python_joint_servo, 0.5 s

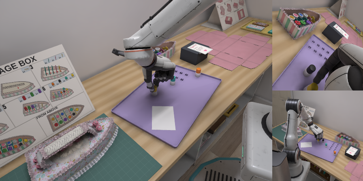R joints -7 23 110 -63 79 110, 554 -83 56, 1 -4 -100, -19 -98 4, 7, tips 21 45 176, 22 85 178, 9 62 104, -14 57 93, -30 56 84. Torso joints 485. Base. Camera 327 534 570, 36 -68 -64, -90 -42 -5
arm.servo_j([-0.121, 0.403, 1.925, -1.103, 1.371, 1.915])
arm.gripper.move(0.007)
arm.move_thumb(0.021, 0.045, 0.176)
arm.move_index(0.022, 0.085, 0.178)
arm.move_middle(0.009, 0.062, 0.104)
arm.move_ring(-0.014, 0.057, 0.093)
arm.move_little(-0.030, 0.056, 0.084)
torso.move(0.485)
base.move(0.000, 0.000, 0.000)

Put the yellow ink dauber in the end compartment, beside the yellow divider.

arm.servo_j([-0.111, 0.312, 1.895, -1.118, 1.481, 1.784])
arm.gripper.move(0.000)
arm.move_thumb(0.022, 0.055, 0.174)
arm.move_index(0.024, 0.077, 0.176)
arm.move_middle(0.009, 0.062, 0.095)
arm.move_ring(-0.014, 0.057, 0.085)
arm.move_little(-0.029, 0.057, 0.078)
